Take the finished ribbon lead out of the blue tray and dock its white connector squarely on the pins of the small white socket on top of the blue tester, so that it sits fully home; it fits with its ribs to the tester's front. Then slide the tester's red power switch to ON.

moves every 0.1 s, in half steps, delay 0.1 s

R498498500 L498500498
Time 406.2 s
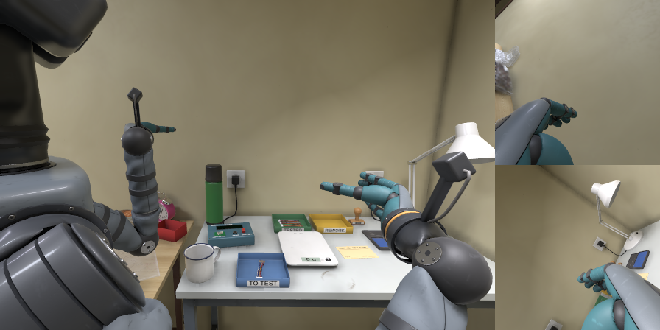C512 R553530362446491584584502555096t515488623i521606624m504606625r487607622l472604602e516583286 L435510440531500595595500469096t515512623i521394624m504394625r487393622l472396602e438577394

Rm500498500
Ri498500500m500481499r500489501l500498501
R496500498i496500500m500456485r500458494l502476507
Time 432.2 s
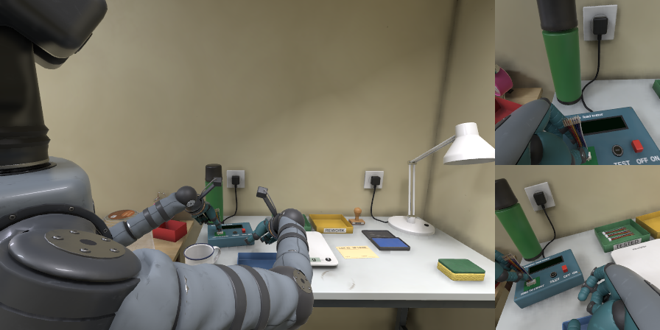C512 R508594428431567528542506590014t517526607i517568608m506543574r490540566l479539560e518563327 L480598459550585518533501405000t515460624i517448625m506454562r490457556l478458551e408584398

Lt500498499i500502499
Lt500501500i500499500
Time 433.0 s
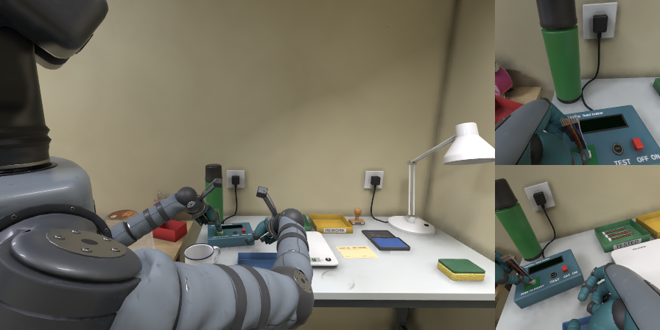C512 R508594428431567528542506590014t517526607i517568608m506543574r490540566l479539560e518563327 L480598458550585518532501405002t515466624i516442625m506455564r490458557l478459551e408584398

Lt500508500m500501507r500503504l501501504
Lm500500505r500502505l501501506
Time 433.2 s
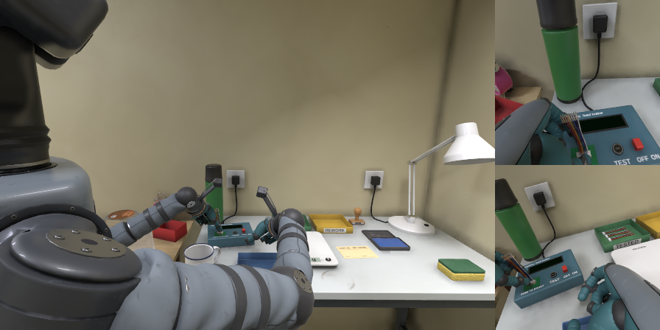C512 R508594428431567528542506590014t517526607i517568608m506543574r490540566l479539560e518563327 L480598458550585518532501405014t515474624i515433625m506456567r490458559l478460554e408584398

Lm500500503r500500504
Lm500500502r500499503l500501503
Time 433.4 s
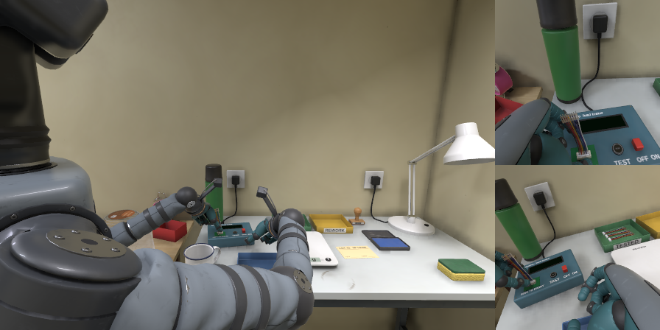C512 R508594428431567528542506590014t517526607i517568608m506543574r490540566l479539560e518563327 L480598458550585518532501405016t515475624i515431625m506457570r490460562l479460556e408584398

L496490496m500500502r500500502
L490480495m500500502l500500501
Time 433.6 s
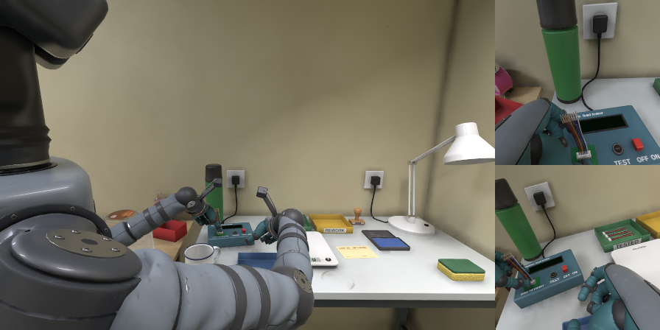C512 R508594428431567528542506590014t517526607i517568608m506543574r490540566l479539560e518563327 L480598458550585518532501405017t515476624i515431625m506457571r490459564l479461559e408584398

L481466491m500500502r500501501
L475456488m500500502r500500501
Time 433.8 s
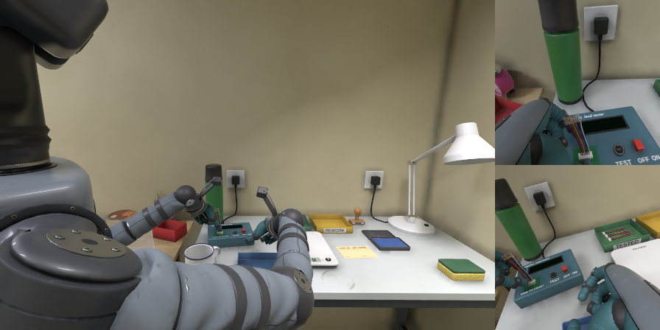C512 R508594428431567528542506590014t517526607i517568608m506543574r490540566l479539560e518563327 L478595458550585518533501405017t515476624i515431625m506457572r490460565l478461559e406583398

L473450486
L473448486
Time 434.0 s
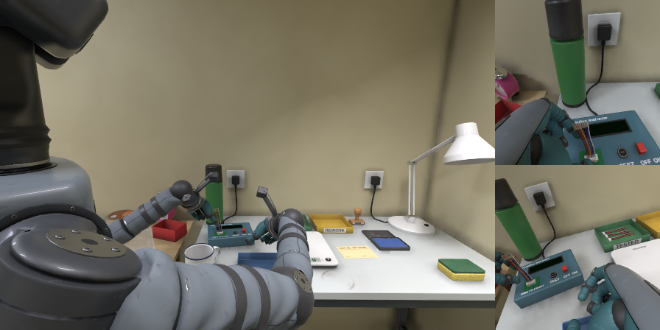C512 R508594428431567528542506590014t517526607i517568608m506543574r490540566l479539560e518563327 L476592457550585518533501405017t515476624i515431625m506457573r490460566l479461559e406583399

L477450488e491482517
L483452491502504502500
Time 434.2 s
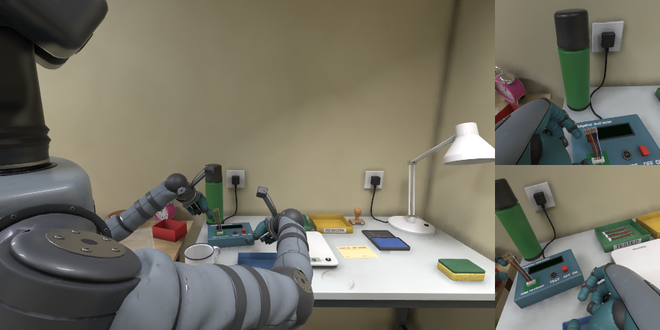C512 R508594428431567528542506590014t517526607i517568608m506543574r490540566l479539560e518563327 L473586456550585518533501405017t515476624i515431625m506457574r490460566l479461559e405582400

L504456498505512508500
L524460504507520511500
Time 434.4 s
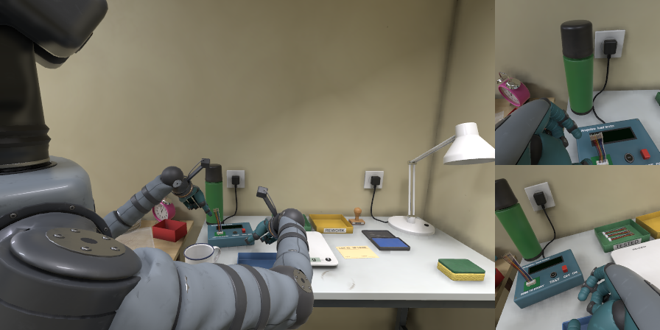C512 R508594428431567528542506590014t517526607i517568608m506543574r490540566l479539560e518563327 L471580455549585518530502405017t515476624i515431625m506457574r490460566l479461559e404578403

L541464509509526515500
L547468510509528517500
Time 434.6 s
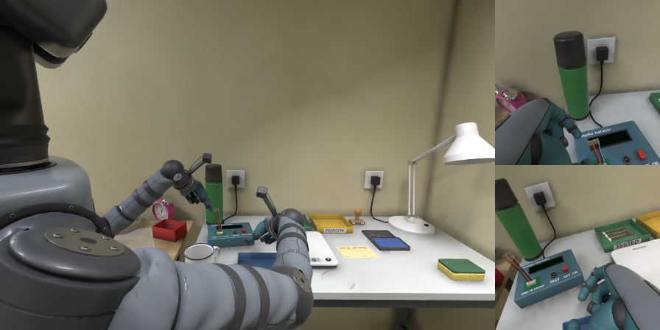C512 R508594428431567528542506590014t517526607i517568608m506543574r490540566l479539560e518563327 L475576456546587516522507403017t515476624i515431625m506457574r490460566l479461559e407575406

L545478508511530517500
L535490505511530517500
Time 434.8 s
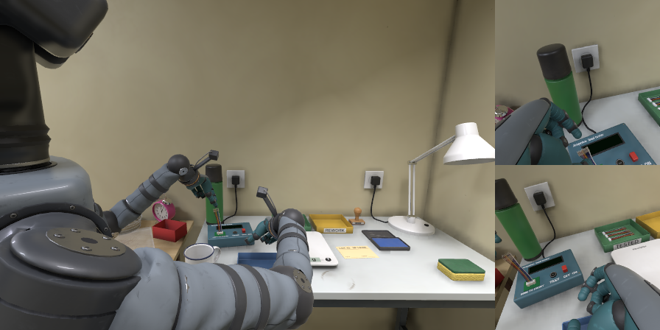C512 R508594428431567528542506590014t517526607i517568608m506543574r490540566l479539560e518563327 L480572457542590514510511401017t515476624i515431625m506457574r490460566l479461559e411572409

L524504502511528517500
L520514502512528519500
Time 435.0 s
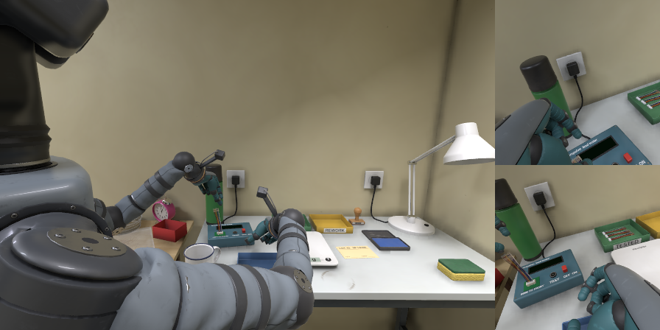C512 R508594428431567528542506590014t517526607i517568608m506543574r490540566l479539560e518563327 L483572458538591514500515401017t515476624i515431625m506457574r490460566l479461559e411571409

L518518501512528519500
L518516501514528519500
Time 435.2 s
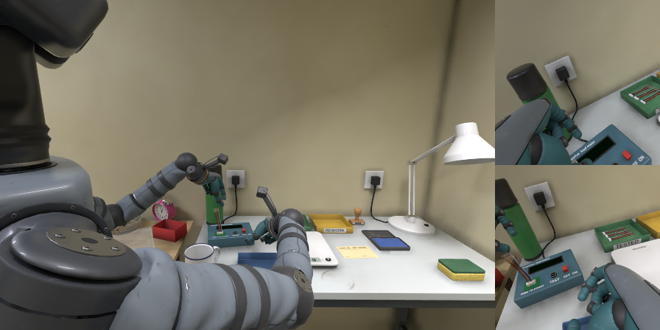C512 R508594428431567528542506590014t517526607i517568608m506543574r490540566l479539560e518563327 L485574459531594514486519403017t515476624i515431625m506457574r490460566l479461559e411569410

L518518499514528519500
L516518499512528519500
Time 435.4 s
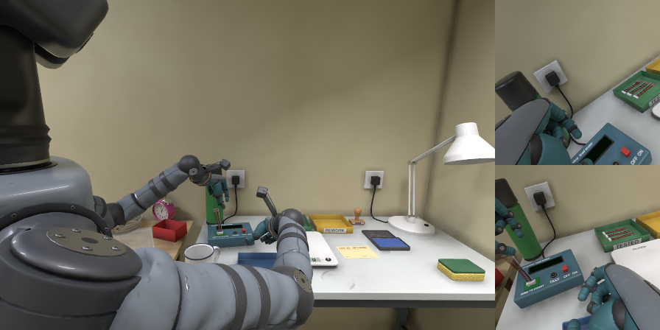C512 R508594428431567528542506590014t517526607i517568608m506543574r490540566l479539560e518563327 L487577459526595516473523406017t515476624i515431625m506457574r490460566l479461559e411569411

L516516501511528517500
L518518501511528517500
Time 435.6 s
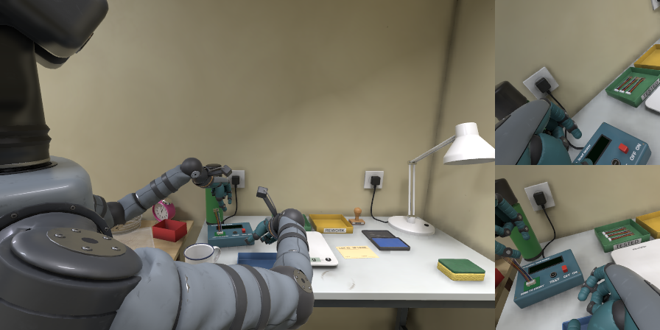C512 R508594428431567528542506590014t517526607i517568608m506543574r490540566l479539560e518563327 L489579459520596518462524411017t515476624i515431625m506457574r490460566l479461559e411568411

L518520499512528519500
L518518499512528519500
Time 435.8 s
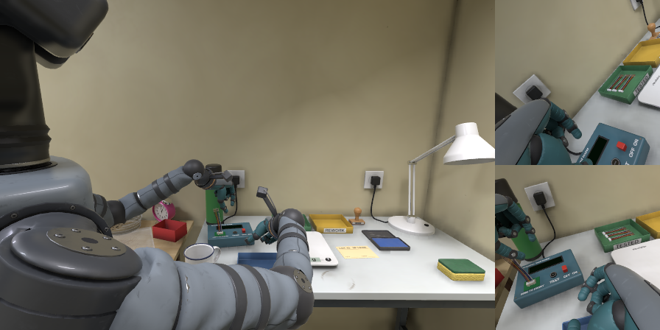C512 R508594428431567528542506590014t517526607i517568608m506543574r490540566l479539560e518563327 L491581460516597520451525417017t515476624i515431625m506457574r490460566l479461559e411567412

L516516501512528519500
L516518499512528519500
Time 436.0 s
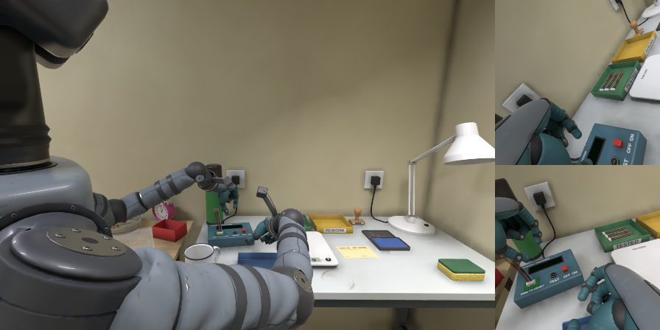C512 R508594428431567528542506590014t517526607i517568608m506543574r490540566l479539560e518563327 L492583460512597522443525422017t515476624i515431625m506457574r490460566l479461559e412567412

L518518499511528517500
L518518499511528517500
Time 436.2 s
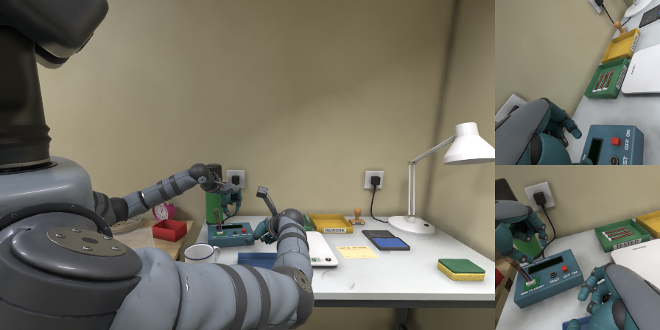C512 R508594428431567528542506590014t517526607i517568608m506543574r490540566l479539560e518563327 L494586461506596526430523432017t515476624i515431625m506457574r490460566l479461559e413566413

L516520499514528519500
L516520499514528519500
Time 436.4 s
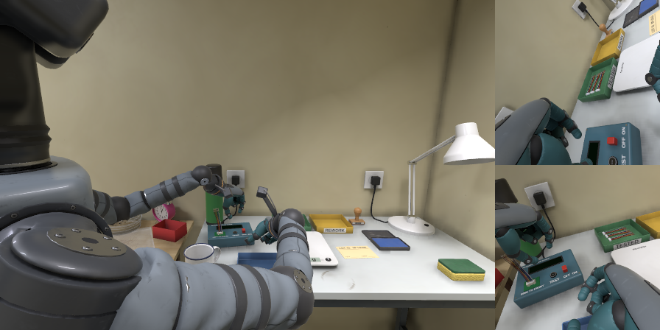C512 R508594428431567528542506590014t517526607i517568608m506543574r490540566l479539560e518563327 L496588461502595530422520441017t515476624i515431625m506457574r490460566l479461559e414565413

L516518499512528519500
L516518499512528519500
